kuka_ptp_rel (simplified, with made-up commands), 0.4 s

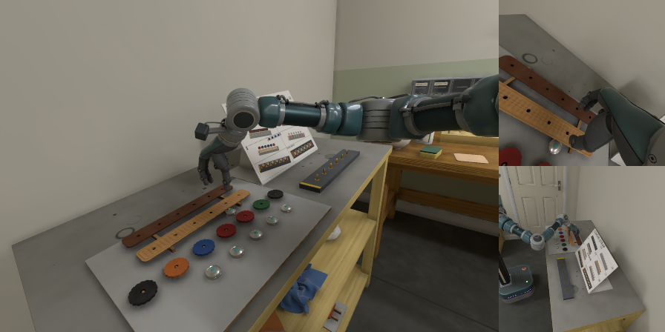R joints 65 49 -59 93 46 -77 50, 647 -244 87, 1 1 -100, 98 -21 0, 56, tips 15 12 125, 24 82 125, 6 82 125, -10 40 66, -22 39 60. Torso joints 654. Base. Camera 283 194 352, 47 -80 -37, -88 -47 -9

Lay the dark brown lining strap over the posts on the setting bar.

PTP_REL {A1 3.25, A2 -13.07, A3 -1.71, A4 -15.20, A5 -4.21, A6 2.07, A7 -1.87}
GRIP(56.0)
